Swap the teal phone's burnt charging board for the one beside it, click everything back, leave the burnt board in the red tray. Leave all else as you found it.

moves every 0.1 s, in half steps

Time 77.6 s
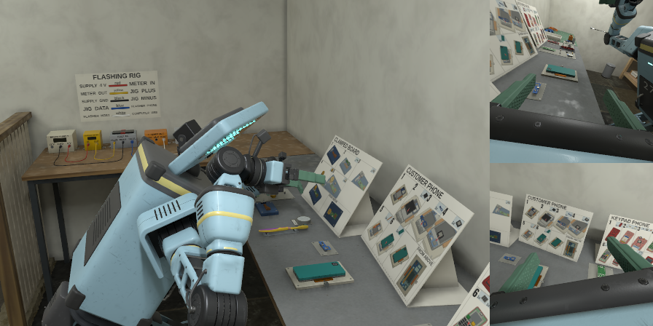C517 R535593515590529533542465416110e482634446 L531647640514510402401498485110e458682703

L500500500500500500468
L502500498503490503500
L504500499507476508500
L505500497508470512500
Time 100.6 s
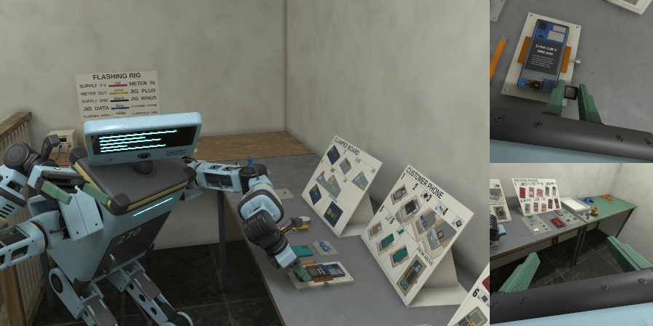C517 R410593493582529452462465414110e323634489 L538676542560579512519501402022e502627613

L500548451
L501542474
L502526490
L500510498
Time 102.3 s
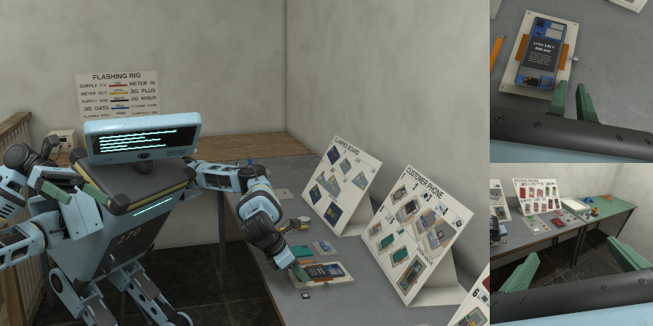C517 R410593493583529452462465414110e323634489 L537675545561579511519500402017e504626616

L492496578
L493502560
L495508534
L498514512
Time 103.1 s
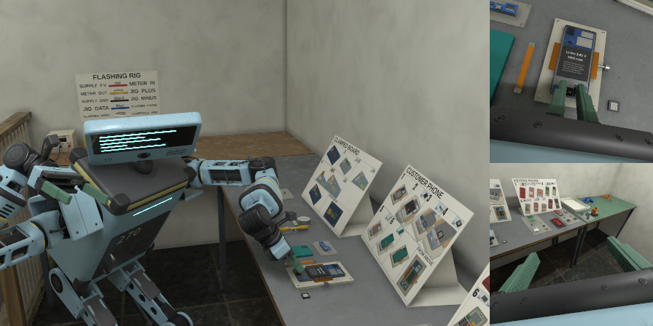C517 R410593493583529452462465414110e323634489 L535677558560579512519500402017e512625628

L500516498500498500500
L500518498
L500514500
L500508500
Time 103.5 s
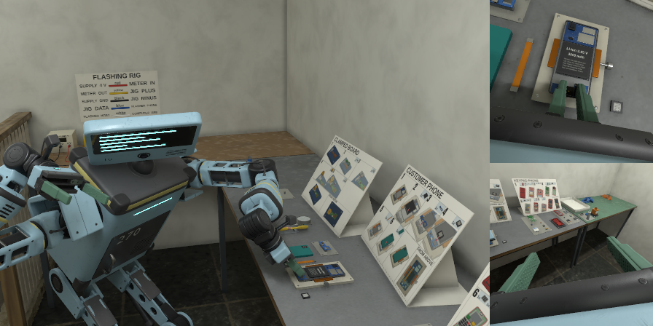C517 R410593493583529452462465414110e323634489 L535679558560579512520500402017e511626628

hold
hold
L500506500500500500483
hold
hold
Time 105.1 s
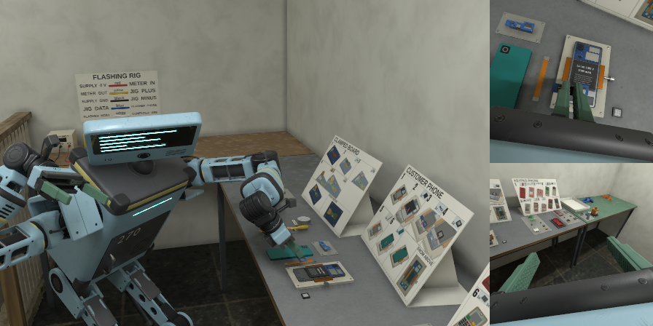C517 R410593493583529452462465414110e323634489 L537668568561578512520500402007e514621636

L516466597e522470599
L517476602e513462601
L517484604e508470606
L514490605e505490603
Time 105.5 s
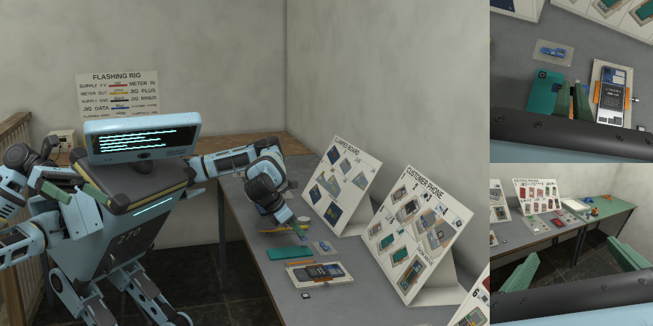C517 R410593493583529452462465414110e323634489 L540663591561579512520500402007e518614658

L516494606e500500606
L516496606
L516496606
L514496607
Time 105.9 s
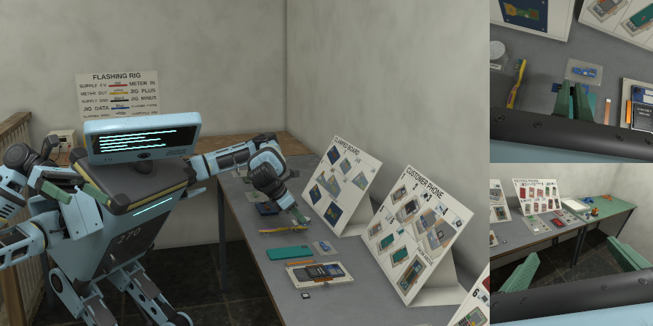C517 R410593493583529452462465414110e323634489 L544662614561579512520500402007e517616682

L512496607
L512498605
L511498604
L506500608
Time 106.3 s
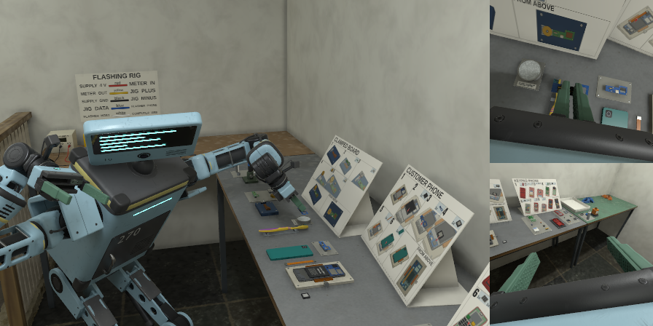C517 R410593493583529452462465414110e323634489 L546661638560579512520500402007e509622706

L504500607
L502500607
L502500607
L500500606
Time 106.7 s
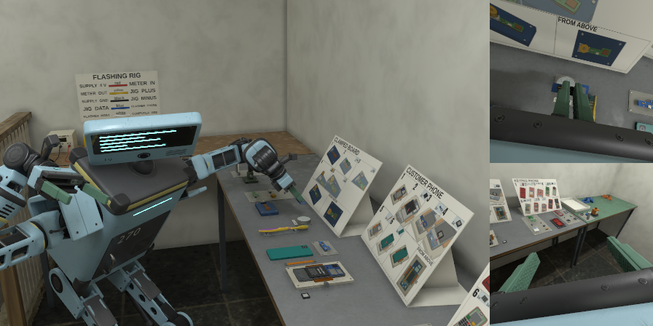C517 R410593493583529452462465414110e323634489 L547661662561579512520500402007e494631726

L498500606
L498500606
L498500608502502502500
L496500607502506502500
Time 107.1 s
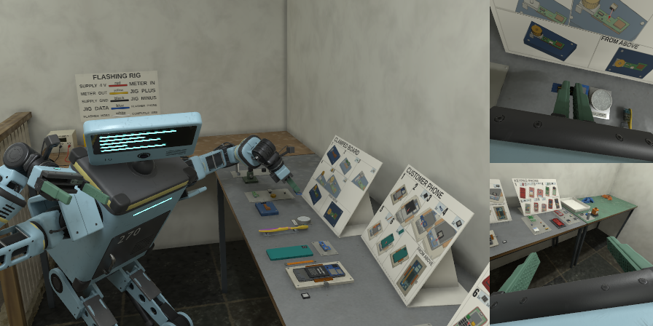C517 R410593493583529452462465414110e323634489 L547661685560579511518500402007e475640739

L494500605500510500500
L494500605500512500500
L496500605500512500500e421530518
L500502604500512500500e437530509
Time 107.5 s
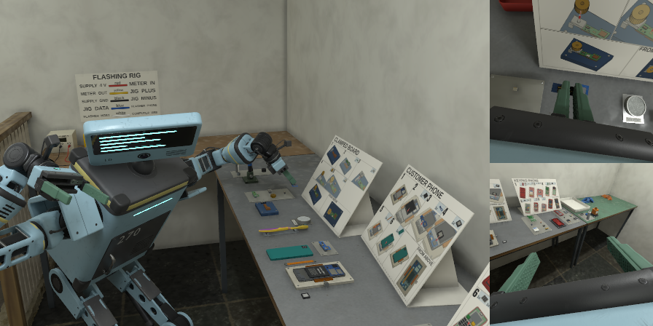C517 R410593493583529452462465414110e323634489 L546661709561579506509500400007e455648745

L509502604500512500500e450522506
L515500603500512498500e465512503
L521502603500512498500e482510500
L528504600500512500500
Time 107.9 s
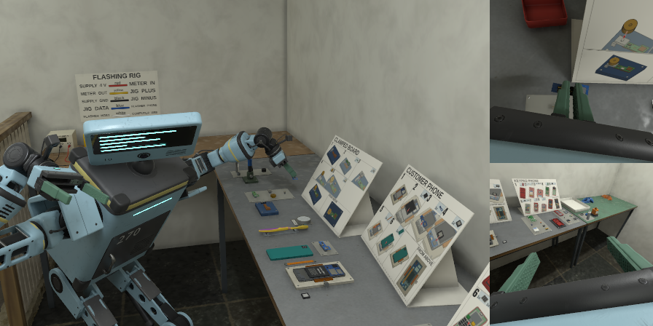C517 R410593493583529452462465414110e323634489 L550662732562579500500499400007e447651746

L544504591502512500500e518478502
L563504581502512500500e543468499
L578506568500510500500e567472492
L584508555500508498500
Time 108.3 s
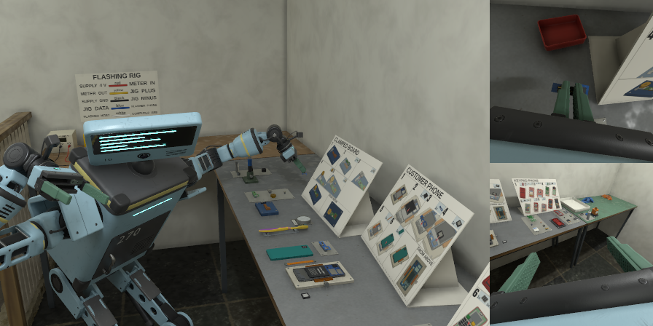C517 R410593493583529452462465414110e323634489 L564663749561579494492499400007e456646745

L578508539502506498500
L561506523502504500500
L533502507
hold
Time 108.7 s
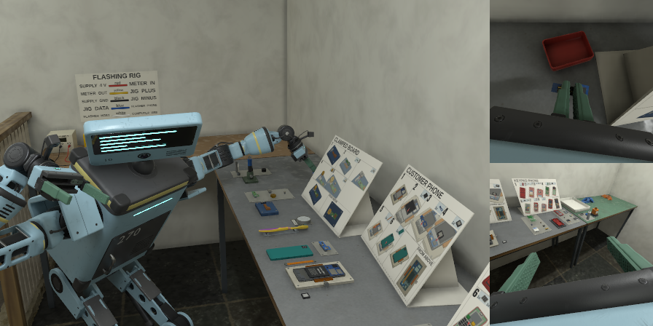C517 R410593493583529452462465414110e323634489 L575664754561579493489500401007e468642742

L500500498
hold
L506502499
L530504504500498500500
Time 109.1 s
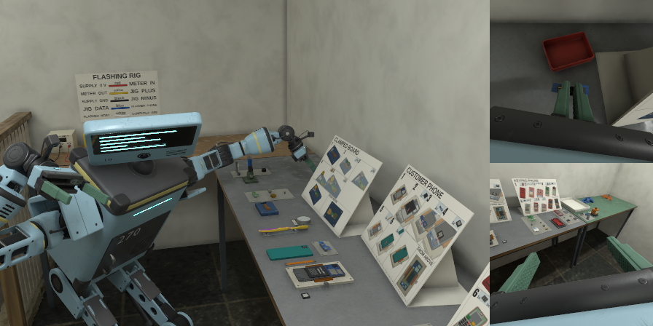C517 R410593493583529452462465414110e323634489 L576664754561579494489500401007e469641742

L556506508500494500500
L576512510500488500500
L584520510500482500500
L574528506502482498500
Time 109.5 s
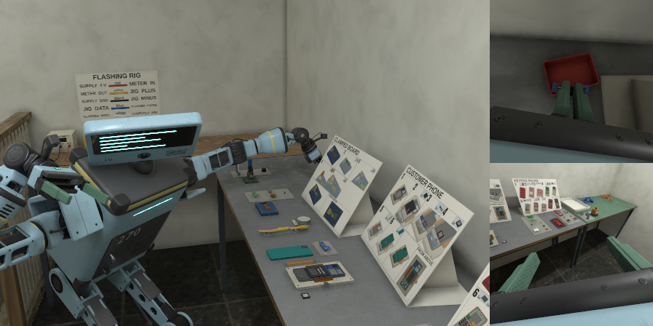C517 R410593493583529452462465414110e323634489 L592668756561579499499499400007e484636734

L559534500502486498500
L536538502500490498500
L518540502500492500500
L506542501
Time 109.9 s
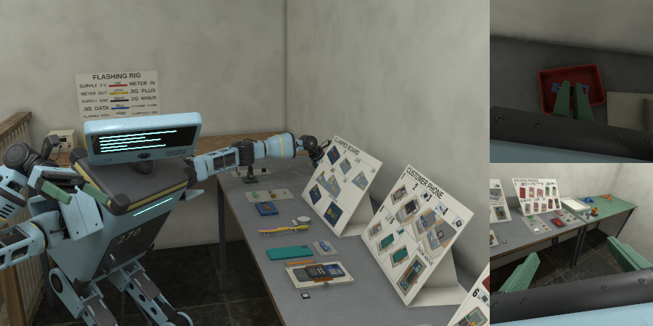C517 R410593493583529452462465414110e323634489 L599676756561579504506500400007e493634727

L500540500
L498530500
L500518500
L500508500
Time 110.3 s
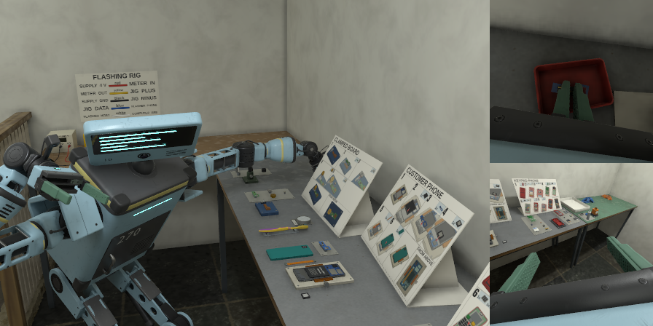C517 R410593493583529452462465414110e323634489 L599682756561579504506500400007e493635726

hold
hold
L500502500500500500510
hold
hold
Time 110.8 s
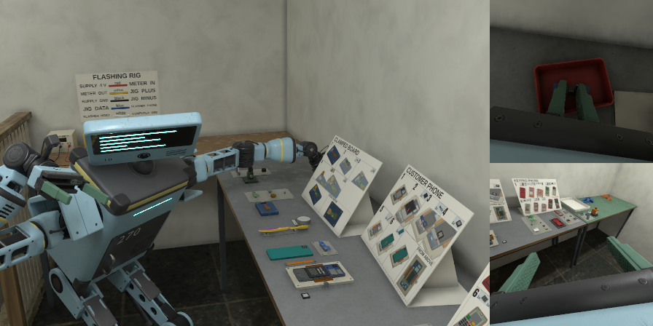C517 R410593493583529452462465414110e323634489 L599682756562579504506500400017e493635727

hold
L500494500
L500480500
L494460499500502500500
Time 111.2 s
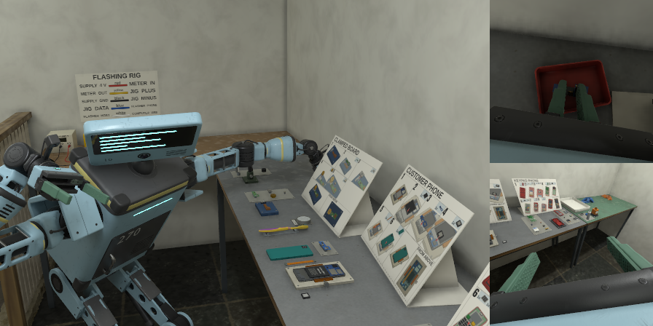C517 R410593493583529452462465414110e323634489 L599679756561579504506500400017e493635727

L485438501500506500500
L483442503500506500500
L492470500500504500500
hold
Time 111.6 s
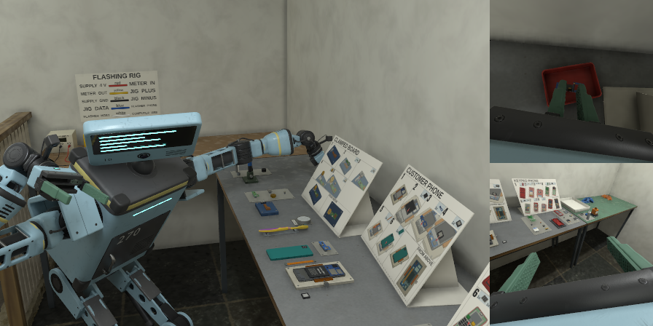C517 R410593493583529452462465414110e323634489 L597670756561579502502500400017e490634729

hold
hold
L476490499500504500500
L450482495500508500500
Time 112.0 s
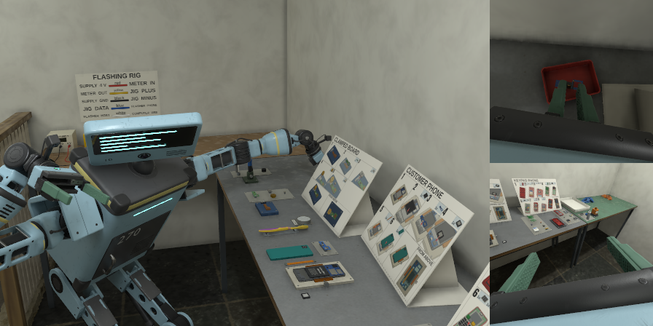C517 R410593493582529452462465414110e323634489 L593668756561579500500500400017e488634731

L426478492500510500500
L411476487500508500500
Re500500498 L402480481e405548543
L397486474e405552533
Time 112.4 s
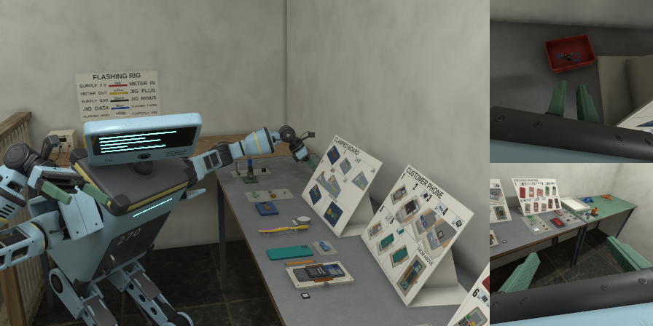C517 R410593493582529452462465414110e323634489 L574664752562579498496501400017e469641742

L402492463e407538525
L406496453500498502500e412528518
L417498439500494502500e428524511
L430498424498492502500e443516506
